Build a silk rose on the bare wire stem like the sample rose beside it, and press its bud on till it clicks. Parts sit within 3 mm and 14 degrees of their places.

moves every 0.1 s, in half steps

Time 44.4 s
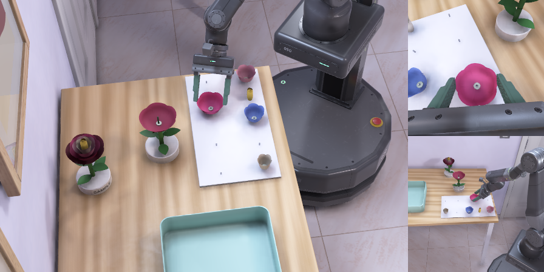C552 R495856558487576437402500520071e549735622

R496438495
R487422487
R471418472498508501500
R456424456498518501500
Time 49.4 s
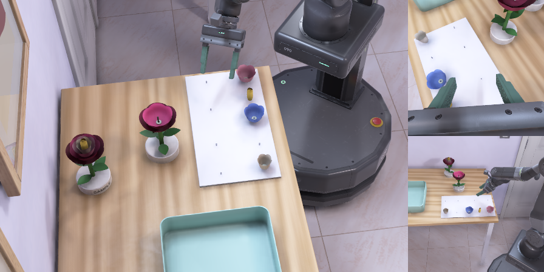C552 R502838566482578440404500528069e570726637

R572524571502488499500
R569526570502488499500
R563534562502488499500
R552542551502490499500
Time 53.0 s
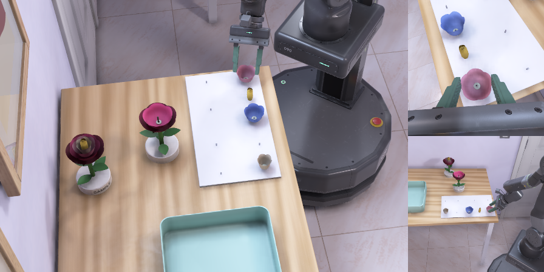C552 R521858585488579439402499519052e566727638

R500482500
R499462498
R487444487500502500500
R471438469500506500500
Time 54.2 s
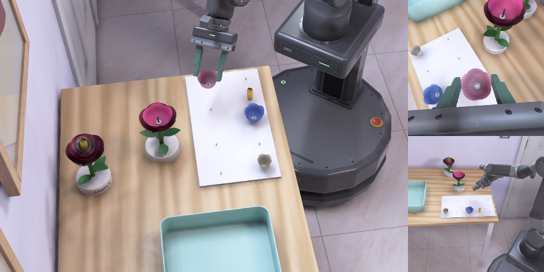C552 R492831556478579442406500535052e566728631

R432460431498512501500
R432458431498512501500
R432460431500512500500
R432460431500512500500
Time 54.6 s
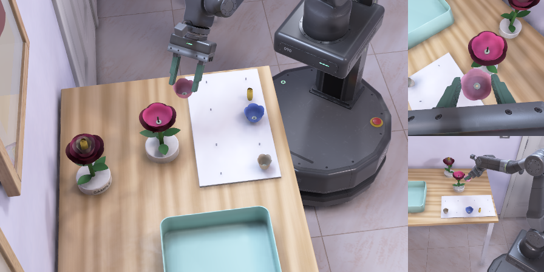C552 R476823541474579445410500543052e558732622

R433468433498510501500
R440478438500510503500
R453496453
R471510469498502501500
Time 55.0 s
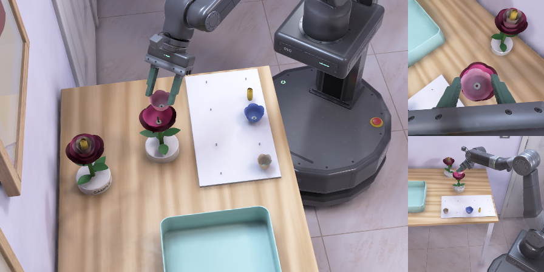C552 R463819527470579447413499549052e550739611

R486510485
hold
hold
hold
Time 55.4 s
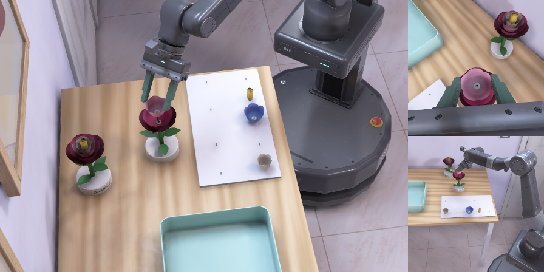C552 R461820525469579446413500549052e548740610

hold
hold
R502498503
hold
R502498503
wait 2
R501510502
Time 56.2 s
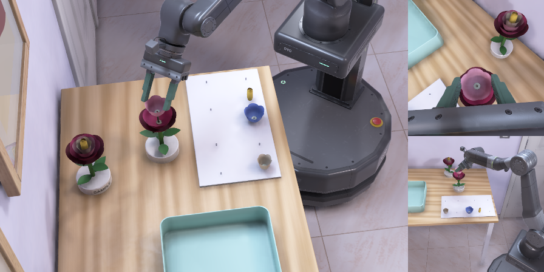C552 R461820526469579446413500549052e548740610

R501522502
R501524502
R501514502
R503506500
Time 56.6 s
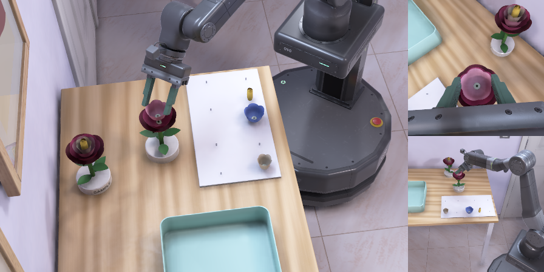C552 R461825526469579446413500549052e547741609

hold
hold
hold
R501506502
R501512502
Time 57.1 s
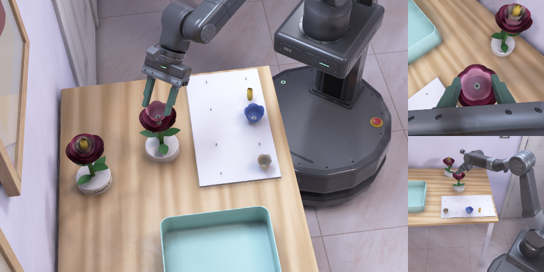C552 R461826525469579446413499549052e547741608

R501514502
R501512502500500500511
R502508503
hold
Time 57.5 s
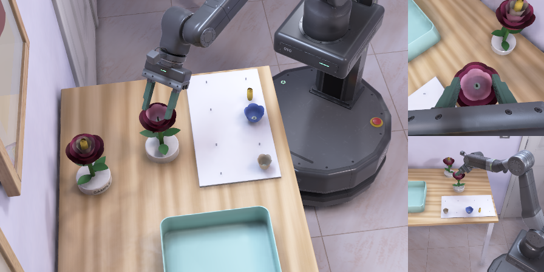C552 R461828526469579446413500549063e546742608

R503498500
hold
hold
hold
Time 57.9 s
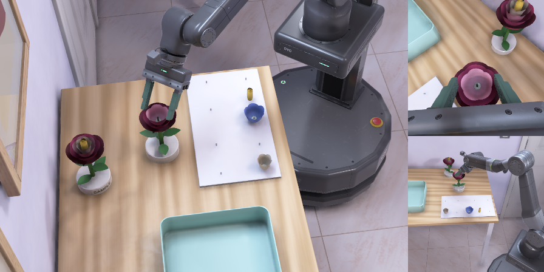C552 R461828526469579446413500549063e546742608

R503478500
R510460500500498500489
R537472492498486501500
R565498483498474501500
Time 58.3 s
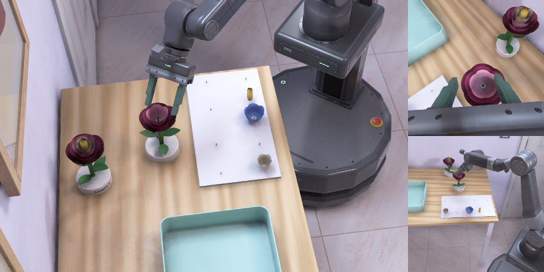C552 R466824524473578444410499543063e549740610

R584520478497468500500
R594526475497464500500
R596530474497462500500
R597532475499462498500
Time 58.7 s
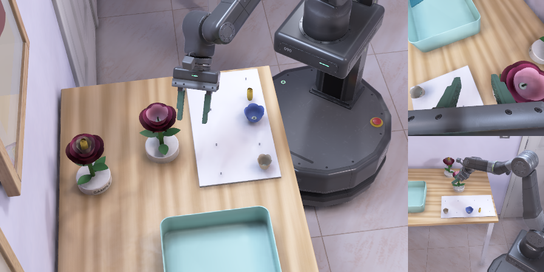C552 R486830518489577437402500517052e553738610

R597532475499464498500
R597530475497464500500
R596530477497462500500
R597530478497462500500
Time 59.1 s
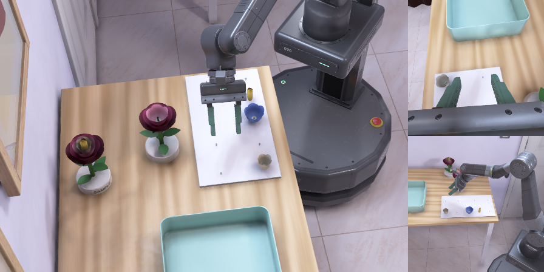C552 R507837513507576435401500489052e556738607

R597530478499462498500
R594530478497464500500
R584538481497468500500
R570544486499472498500
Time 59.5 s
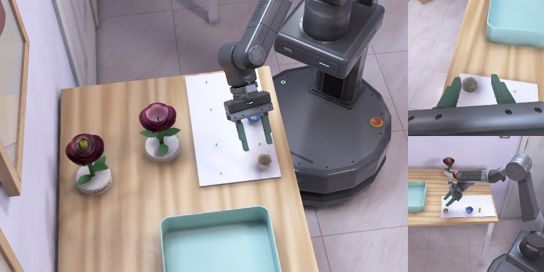C552 R527845508523575438406499465052e558740602

R541546494499484498500
R514540499
R501522502
hold
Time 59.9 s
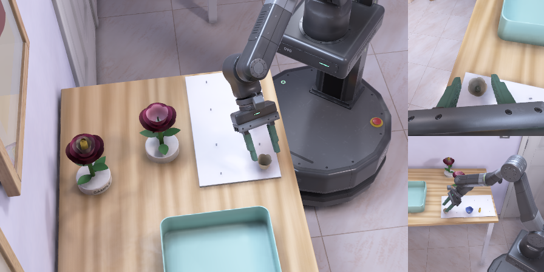C552 R530852508526575439408500461052e557743598

hold
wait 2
R501498502
R501504502500496500500
R501516502500492500500
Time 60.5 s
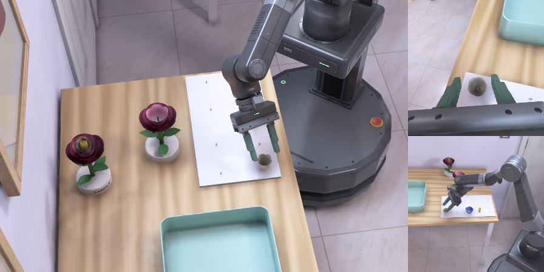C552 R530853508527575439409500459052e556744597

R501524502500492500500
R501526502
R501516502
R502506503
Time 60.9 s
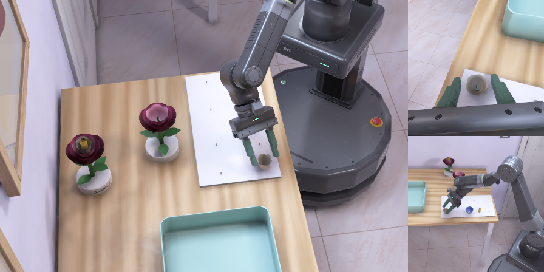C552 R530857507529575440410500456052e554746595

hold
hold
R500500500500500500478
hold
R501498502
